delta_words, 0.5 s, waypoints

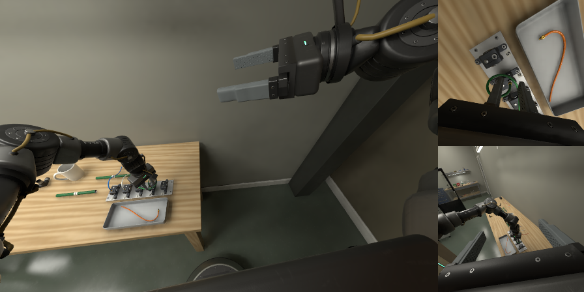R 27 103 266, -92 29 27, 26 -7 96, 110. L -365 697 376, 0 100 0, -57 0 -82, 30. Base. Head -9 47. Camera 1628, 0 73 69, 100 0 0

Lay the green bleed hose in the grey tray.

R right 0 L left 6 down 14 away 5 cw 5 B500500500
